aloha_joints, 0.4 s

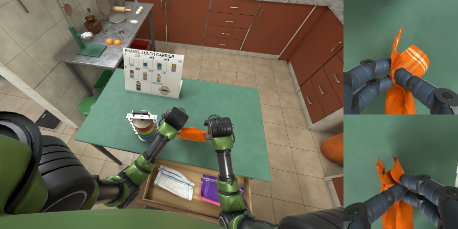R joints -19 -6 125 -13 -81 -163, 453 -116 954, 0 0 -100, -100 0 0, 0, tips 0 -2 144, 12 7 145, -12 8 146. L joints -29 -1 120 -18 -83 -155, 458 55 954, 0 0 -100, 100 0 0, 0, tips 0 1 144, 12 -18 145, -12 -13 146. Torso joints 679. Base. Camera 100 14 1670, 52 11 -85, 21 -98 0
[-0.498, -0.023, 2.101, -0.315, -1.441, -2.710, 0.00, 0.000, 0.001, 0.144, 0.012, -0.018, 0.145, -0.012, -0.013, 0.146, -0.338, -0.096, 2.179, -0.221, -1.417, -2.843, 0.00, 0.000, -0.002, 0.144, 0.012, 0.007, 0.145, -0.012, 0.008, 0.146, 0.679, 0.000, 0.000, 0.000]

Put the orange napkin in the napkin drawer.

[-0.580, -0.129, 2.241, -0.360, -1.500, -2.655, 0.00, 0.000, -0.030, 0.119, 0.012, 0.008, 0.133, -0.012, 0.017, 0.130, -0.403, -0.214, 2.319, -0.260, -1.455, -2.793, 0.00, 0.000, 0.030, 0.119, 0.012, -0.021, 0.129, -0.012, -0.021, 0.129, 0.679, 0.000, 0.000, 0.000]
